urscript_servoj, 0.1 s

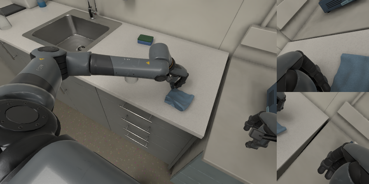R joints 125 90 -127 139 -118 52 -100, 421 -171 140, 0 0 -100, 100 4 0, 36, tips 17 20 123, 26 73 125, 6 73 124, -13 41 67. L joints 49 58 -63 108 55 -46 24, 596 107 32, 1 0 -100, -76 65 -1, 2, tips 17 -31 124, 24 -48 121, 6 -51 121, -13 -40 67. Torso joints 718. Camera 115 38 556, 53 31 -79, 50 -87 0
servoj([2.1821, 1.5636, -2.2172, 2.4273, -2.0618, 0.9038, -1.7371]) # right
rq_move(158) # right
set_thumb([0.017, 0.020, 0.123]) # right
set_index([0.026, 0.073, 0.125]) # right
set_middle([0.006, 0.073, 0.124]) # right
set_ring([-0.013, 0.041, 0.067]) # right
servoj([0.8539, 1.0200, -1.1058, 1.8835, 0.9651, -0.8073, 0.4167]) # left
rq_move(249) # left
set_thumb([0.017, -0.031, 0.124]) # left
set_index([0.024, -0.048, 0.121]) # left
set_middle([0.006, -0.051, 0.121]) # left
set_ring([-0.013, -0.040, 0.067]) # left
set_torso([0.718])

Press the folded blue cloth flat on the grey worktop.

servoj([2.1816, 1.5623, -2.2170, 2.4267, -2.0621, 0.9035, -1.7363]) # right
rq_move(156) # right
set_thumb([0.017, 0.020, 0.124]) # right
set_index([0.026, 0.073, 0.124]) # right
servoj([0.8601, 1.0246, -1.1007, 1.8898, 0.9744, -0.8166, 0.4161]) # left
set_thumb([0.016, -0.031, 0.124]) # left
set_index([0.023, -0.048, 0.120]) # left
set_middle([0.006, -0.052, 0.122]) # left
